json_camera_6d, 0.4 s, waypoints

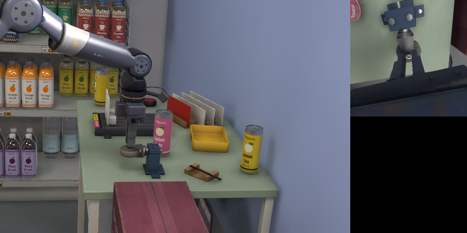R -124 68 1617, -9 94 33, 27 34 -90, 15. Base. Camera 712, 8 -94 -34
{"arm": {"position": [-0.124, 0.068, 1.617], "rotation": [0.958, -0.012, 0.286, 0.273, 0.342, -0.899], "gripper": 0.015}, "base": [0.000, 0.000, 0.000]}

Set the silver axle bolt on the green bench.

{"arm": {"position": [-0.125, 0.068, 1.617], "rotation": [0.939, 0.193, -0.284, -0.331, 0.288, -0.899], "gripper": 0.015}, "base": [0.000, 0.000, 0.000]}
